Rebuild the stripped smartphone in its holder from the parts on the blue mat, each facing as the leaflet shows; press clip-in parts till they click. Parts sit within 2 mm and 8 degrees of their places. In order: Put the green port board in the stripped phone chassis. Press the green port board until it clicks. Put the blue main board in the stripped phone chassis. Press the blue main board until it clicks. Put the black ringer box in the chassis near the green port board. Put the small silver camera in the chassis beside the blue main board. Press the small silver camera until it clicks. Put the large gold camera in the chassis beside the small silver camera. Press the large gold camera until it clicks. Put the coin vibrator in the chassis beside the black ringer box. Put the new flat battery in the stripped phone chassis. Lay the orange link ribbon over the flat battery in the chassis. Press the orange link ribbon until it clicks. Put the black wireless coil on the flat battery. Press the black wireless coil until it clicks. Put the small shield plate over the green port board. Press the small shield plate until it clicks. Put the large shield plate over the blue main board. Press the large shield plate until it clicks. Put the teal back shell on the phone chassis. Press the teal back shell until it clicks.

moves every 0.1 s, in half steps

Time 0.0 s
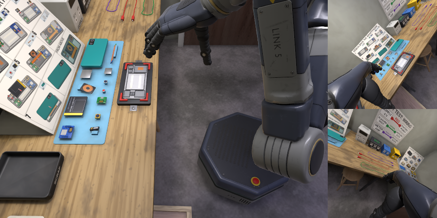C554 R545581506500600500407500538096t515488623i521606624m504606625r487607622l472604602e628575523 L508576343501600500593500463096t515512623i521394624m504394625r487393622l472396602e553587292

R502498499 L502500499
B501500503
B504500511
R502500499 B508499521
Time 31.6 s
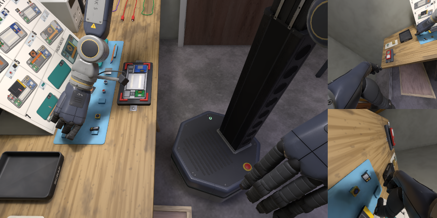C554 R430635334443582498507503400021t517522606i517572607m506543574r490540566l478539560e465534413 L542577280500600501589499545096t515512623i521394624m504394625r487393622l472396602e609587281

hold
hold
hold
hold
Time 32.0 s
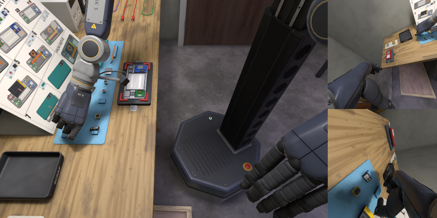C554 R430636334443582498507503400021t517522606i517572607m506543574r490540566l478539560e465534413 L542577280500600501589500545096t515512623i521394624m504394625r487393622l472396602e610587281

hold
hold
Re492516514
Re486526524
Re487526526
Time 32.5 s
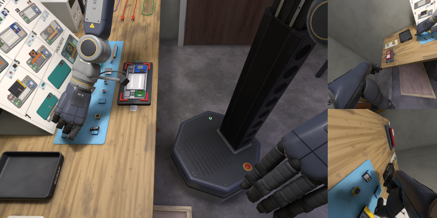C554 R430636334443582498507503400021t517522606i517572607m506543574r490540566l478539560e464537416 L542577280500600501589500545096t515512623i521394624m504394625r487393622l472396602e610587281

Re487530526
Re487532530
Re487540530
Re488548532
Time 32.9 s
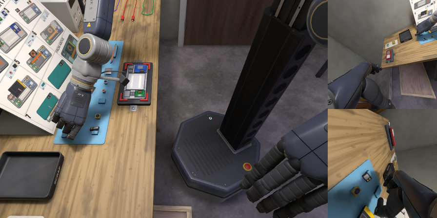C554 R430636334443582498507503400021t517522606i517572607m506543574r490540566l478539560e461544423 L542577280500600501589500545096t515512623i521394624m504394625r487393622l472396602e610587281

Re490554536
Re493556532
Re497558532
Re501566534
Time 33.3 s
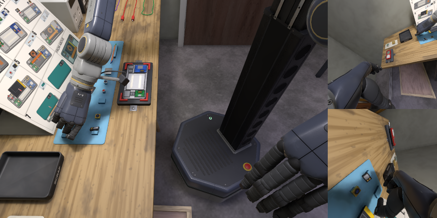C554 R430636335443582498507503400021t517522606i517572607m506543574r490540566l478539560e459556431 L542576280500600501589500545096t515512623i521394624m504394625r487393622l472396602e610587281

Re505572529
Re511574526
Re515574519
Re520576514
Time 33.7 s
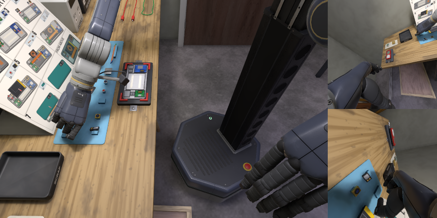C554 R430636335443582498507503400021t517522606i517572607m506543574r490540566l478539560e461572437 L542577280500600501589500545096t515512623i521394624m504394625r487393622l472396602e610587281

Re524574509
Re530576504
Re536576498
Re537570492
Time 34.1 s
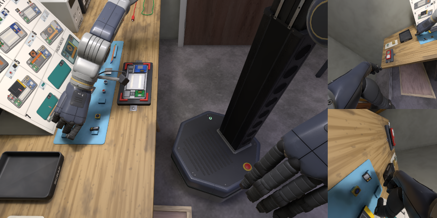C554 R430636335443582498507503400021t517522606i517572607m506543574r490540566l478539560e468589438 L542577280500600501589499545096t515512623i521394624m504394625r487393622l472396602e610587281

Re539564487
R501498502e540560482
R495492503499500494500e522530483
R490482506500500484500
